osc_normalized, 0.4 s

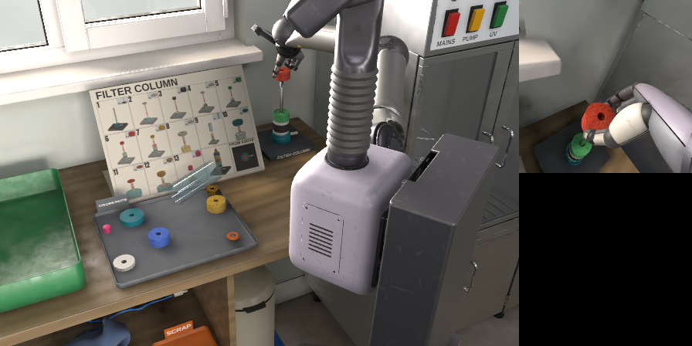R 517 -572 239, 42 -5 -91, -11 -99 0, 27, tips 14 12 105, 12 66 105, 5 38 52, -8 36 47. Base. Camera -243 683 811, 47 -71 -53, -83 -55 -1

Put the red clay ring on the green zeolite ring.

[-0.001, -0.001, -0.410, 0.000, 0.000, 0.000, 0.68, 0.000, 0.000, 0.000, 0.000, 0.000, 0.000, 0.000, 0.000, 0.000, 0.000, 0.000, 0.000, 0.000, 0.000, 0.000]
